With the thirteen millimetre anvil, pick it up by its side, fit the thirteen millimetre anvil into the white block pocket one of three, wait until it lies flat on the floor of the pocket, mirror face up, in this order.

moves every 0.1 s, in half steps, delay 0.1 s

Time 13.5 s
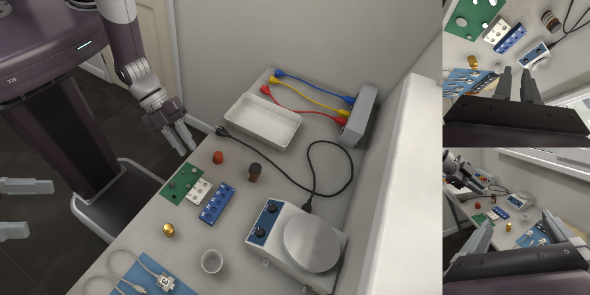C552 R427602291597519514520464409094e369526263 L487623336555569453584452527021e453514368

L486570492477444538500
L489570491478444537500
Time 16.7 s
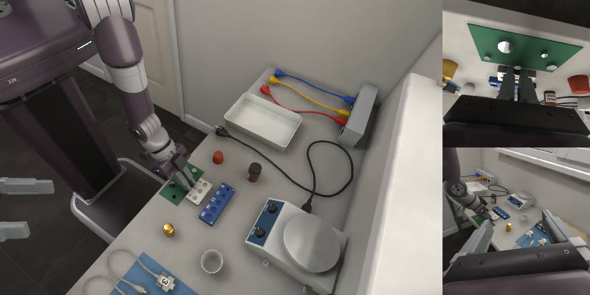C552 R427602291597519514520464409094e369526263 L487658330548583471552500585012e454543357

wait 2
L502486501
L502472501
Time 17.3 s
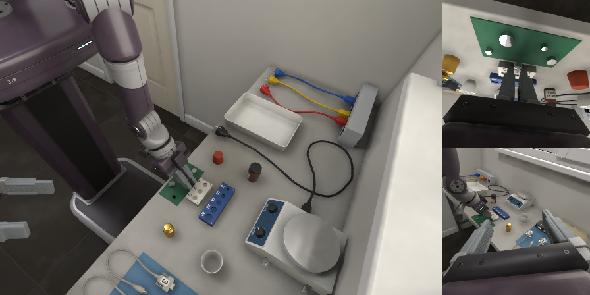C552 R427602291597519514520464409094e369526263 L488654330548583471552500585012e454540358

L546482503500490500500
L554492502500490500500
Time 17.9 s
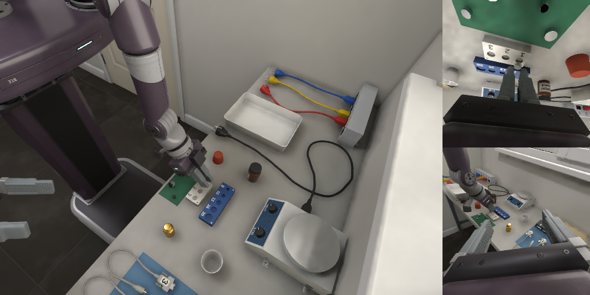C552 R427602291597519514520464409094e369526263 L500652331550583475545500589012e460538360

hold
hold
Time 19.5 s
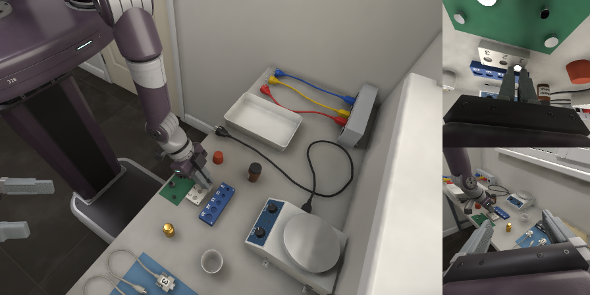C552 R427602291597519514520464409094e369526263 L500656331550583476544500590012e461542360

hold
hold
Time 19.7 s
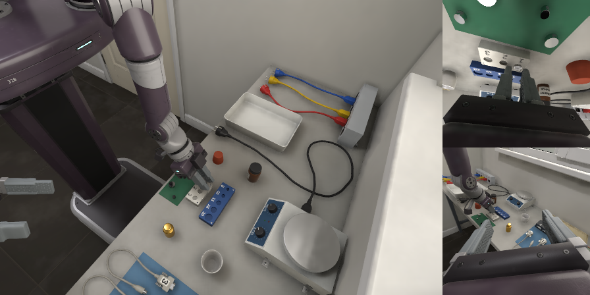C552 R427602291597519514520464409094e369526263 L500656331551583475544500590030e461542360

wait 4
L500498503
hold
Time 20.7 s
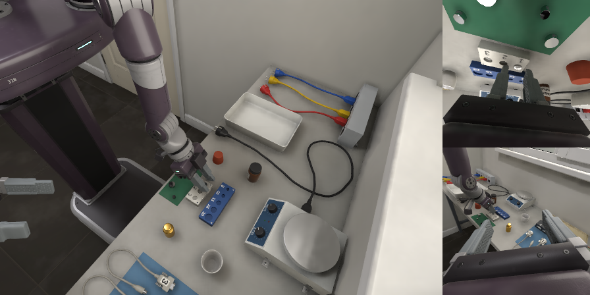C552 R427602291597519514520464409094e369526263 L500656331551583475544500590030e461542360

L478434511
L470418515
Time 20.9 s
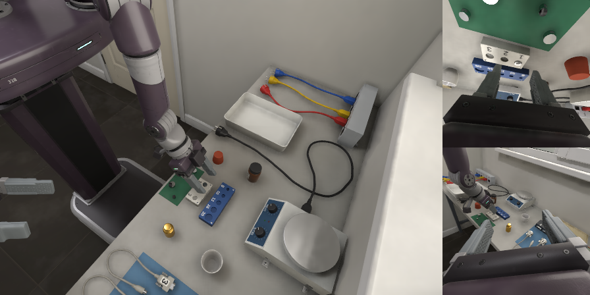C552 R427602291597519514520464409094e369526263 L499652331551583475544500590060e460538360

L464412520
L465414521
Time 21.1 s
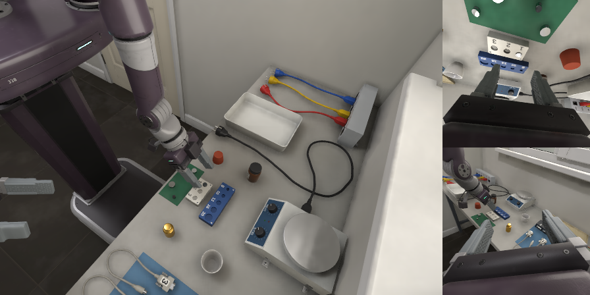C552 R427602291597519514520464409094e369526263 L497646332550583475544500590060e458529361

L469432519
L479450514
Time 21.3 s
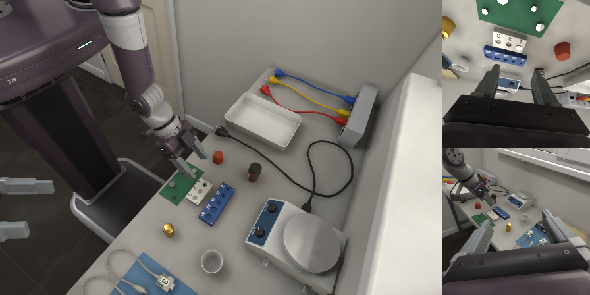C552 R427602291597519514520464409094e369526263 L492635335551582475544500590060e455520362

L488474508
L496490505
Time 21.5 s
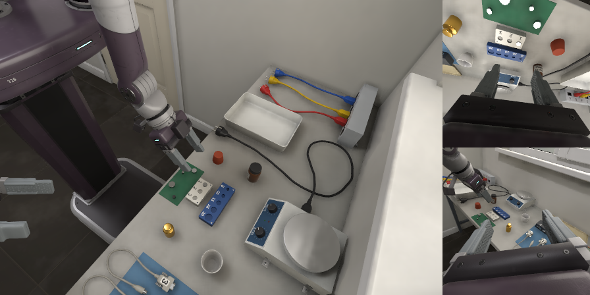C552 R427602291597519514520464409094e369526263 L490629336551583475544500590060e453515363

hold
hold
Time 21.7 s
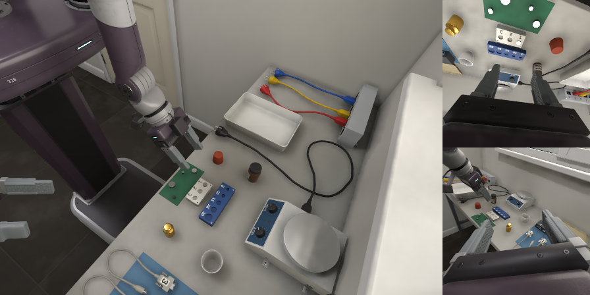C552 R427602291597519514520464409094e369526263 L489628336551583475544500590060e452514364

hold
L498498503
hold
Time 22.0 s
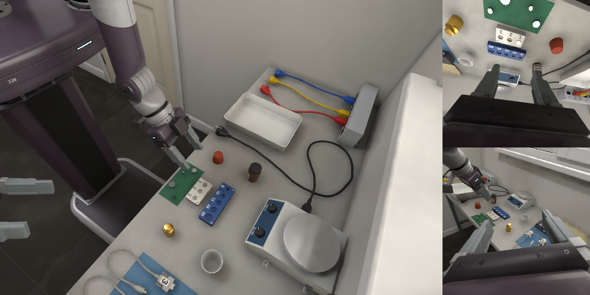C552 R427602291597519514520464409094e369526263 L489628336550583475544500590060e452514364

hold
hold
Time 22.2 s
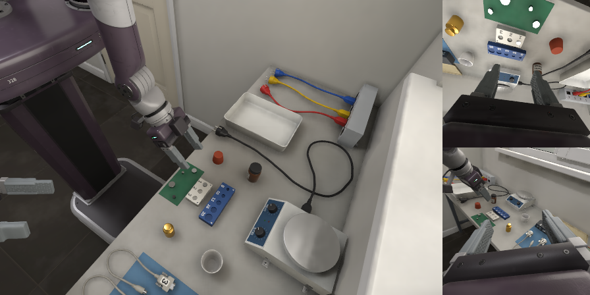C552 R427602291597519514520464409094e369526263 L489628336550583475544500590060e452514364

hold
hold
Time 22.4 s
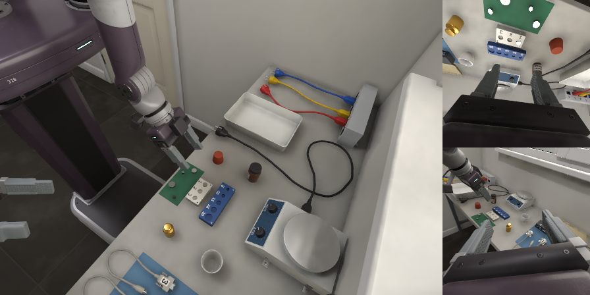C552 R427602291597519514520464409094e369526263 L489628336551583475544500590060e452514364

hold
hold
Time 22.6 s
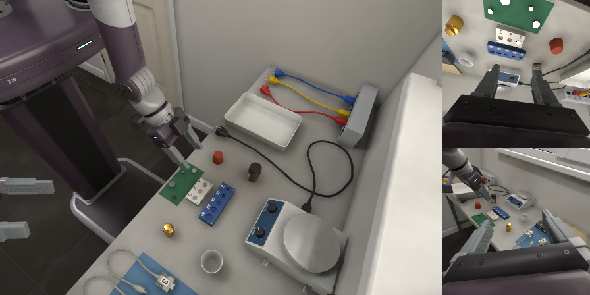C552 R427602291597519514520464409094e369526263 L489628336550583475544500590060e452514364

hold
hold
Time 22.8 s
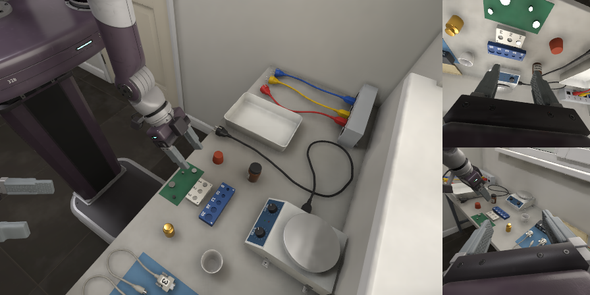C552 R427602291597519514520464409094e369526263 L489628336551583475544500590060e452514364

done
